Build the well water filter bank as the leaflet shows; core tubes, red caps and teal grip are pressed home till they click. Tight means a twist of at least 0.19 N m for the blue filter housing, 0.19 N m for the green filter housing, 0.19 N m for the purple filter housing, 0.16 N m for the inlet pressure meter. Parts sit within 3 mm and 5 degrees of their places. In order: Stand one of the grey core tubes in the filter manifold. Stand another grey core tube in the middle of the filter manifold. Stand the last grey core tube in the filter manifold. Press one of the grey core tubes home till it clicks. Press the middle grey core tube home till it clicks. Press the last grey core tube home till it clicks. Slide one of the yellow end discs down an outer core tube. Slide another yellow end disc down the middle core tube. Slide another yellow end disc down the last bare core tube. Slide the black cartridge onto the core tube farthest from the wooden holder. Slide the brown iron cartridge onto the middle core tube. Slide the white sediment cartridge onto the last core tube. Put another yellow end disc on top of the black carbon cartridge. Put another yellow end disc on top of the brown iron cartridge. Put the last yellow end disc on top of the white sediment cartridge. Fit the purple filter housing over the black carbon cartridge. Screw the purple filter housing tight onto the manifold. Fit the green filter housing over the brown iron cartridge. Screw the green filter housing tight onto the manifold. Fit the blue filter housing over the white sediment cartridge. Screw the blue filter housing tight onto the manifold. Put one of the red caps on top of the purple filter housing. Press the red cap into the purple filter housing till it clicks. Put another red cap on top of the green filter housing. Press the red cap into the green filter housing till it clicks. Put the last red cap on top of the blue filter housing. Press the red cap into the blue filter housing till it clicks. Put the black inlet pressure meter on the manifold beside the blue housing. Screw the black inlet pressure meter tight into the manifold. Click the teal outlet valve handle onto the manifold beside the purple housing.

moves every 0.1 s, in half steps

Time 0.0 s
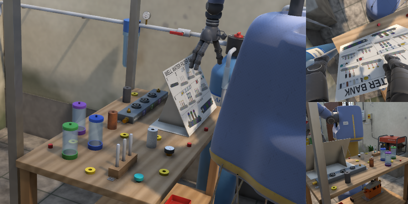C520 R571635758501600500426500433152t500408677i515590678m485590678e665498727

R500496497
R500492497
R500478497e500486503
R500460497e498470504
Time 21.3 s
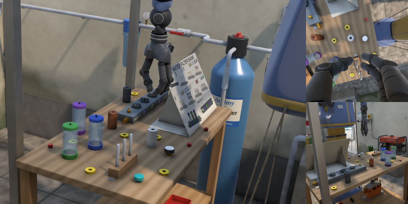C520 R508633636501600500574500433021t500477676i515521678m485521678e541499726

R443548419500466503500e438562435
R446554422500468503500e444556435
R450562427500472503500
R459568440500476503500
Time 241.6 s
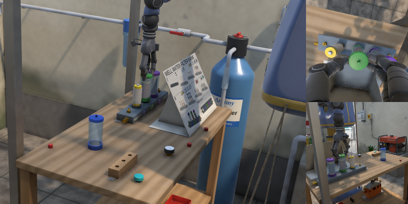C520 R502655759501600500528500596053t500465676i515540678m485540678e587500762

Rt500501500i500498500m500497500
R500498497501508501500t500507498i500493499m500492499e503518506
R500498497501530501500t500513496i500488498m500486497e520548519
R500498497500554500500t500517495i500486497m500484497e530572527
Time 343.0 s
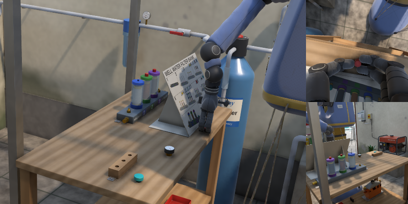C520 R573699708500600500473500404007t500483658i515515659m485511660e629548776

R501486499
R501470499
R502448496500494500500t500503499m500497499
R500428497500488500500t500502499i500498499e522462507
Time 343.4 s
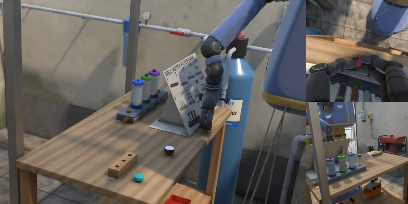C520 R573695708500600500473500404005t500484658i515514660m485510659e631546776

R499406499500482500500e524450505
R496392498501478499500e527448508
R494388500501474499500t500503499i500497499e527448506
R490386501501472499500e525444507
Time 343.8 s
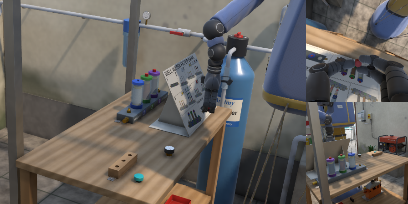C520 R573672708499600500490500401005t500484658i515514660m485510659e637535778

R487388504501470499500t500504499m500497499e522446504
R483388505501470499500e521452502
R477390505501468499500i500496499e517454501
R471390507500466497500e510452499
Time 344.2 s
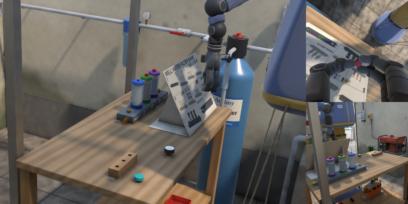C520 R569649709499600500512501401005t500484658i515514660m485510660e641524778

R460394512500466497500e501450499
R450402516501466499500
R432416521501464499500
R421436526501464499500e461462492
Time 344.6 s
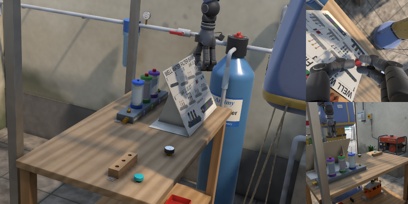C520 R561631713499600500534501406004t500484658i515513660m485510660e638514778

R406462531501464499500e445452490
R401486533500464500500e436460486
R405500532500468500500t500504498i500495497e441478489
R414506530501470501500e444496489
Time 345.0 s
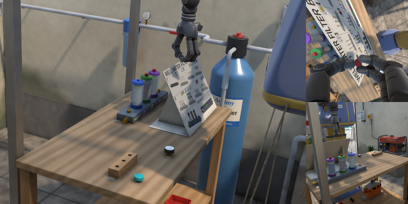C520 R538625721500600499559499420004t500485658i515513660m485509659e624506775

R425506528501474501500e450498489
R431506525501476501500
R434504522501478501500
R435506521501480501500
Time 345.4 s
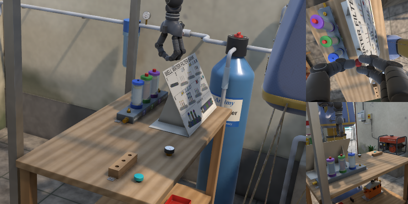C520 R524627727500600499572499431003t500485658i515513660m485509659e613505773

R431508522501480501500
R425512525501478501500e448502485
R417522527503476503500e439504480
R411534530503474503500e432526478
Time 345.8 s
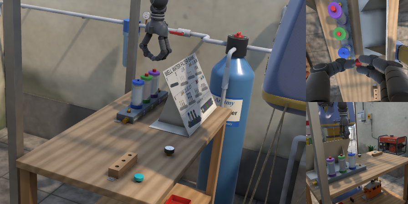C520 R509630733500600499582499443003t500485658i515513660m485509659e600505769

R421556526501476501500
R437574522500478503500
R463574512500484503500
R487564504503492503500
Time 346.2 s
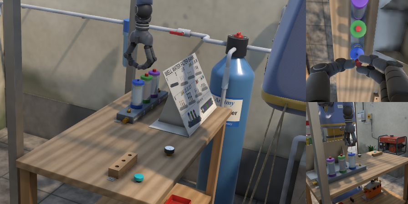C520 R493643739500600499591499458003t500485658i515513660m485509659e588514765

R500546497503496503500
R504528496
R503512497
R503506497
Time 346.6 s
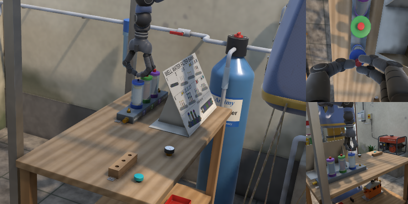C520 R492652740500600500592500460003t500485658i515513660m485509659e587518765

hold
hold
hold
hold
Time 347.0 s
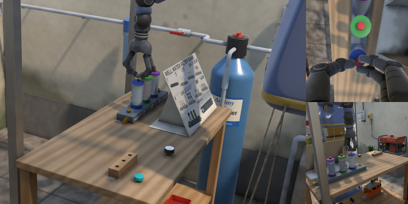C520 R492653740499600500592501460003t500485658i515513660m485509659e587518765

Rm500499501
hold
hold
Rm500497499
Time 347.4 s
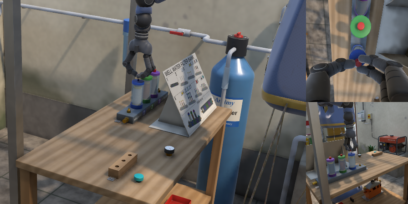C520 R492653740499600500592501460004t500485658i515512660m485510661e587518765

hold
hold
hold
R500498497
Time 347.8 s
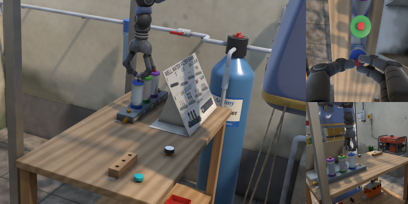C520 R492653740499600500592501460003t500485658i515512660m485509661e587518765

R500500497500500497500
hold
R502502496
R503504497
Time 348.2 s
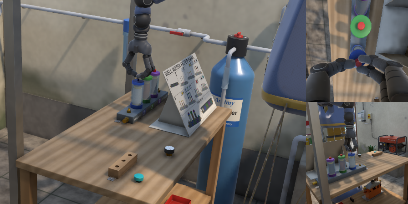C520 R492653740501600500592499460003t500485658i515512660m485509661e586519764

R503504497
R500504497
R500506497
R500508497
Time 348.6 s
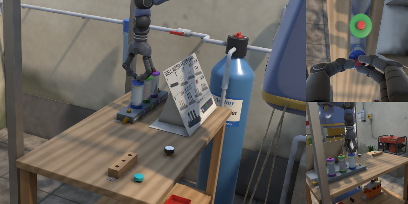C520 R492655740501600500592499460003t500485658i515512660m485509661e585520764

R500508497
R500508497e490502495
R502508496e489506494
R502504496
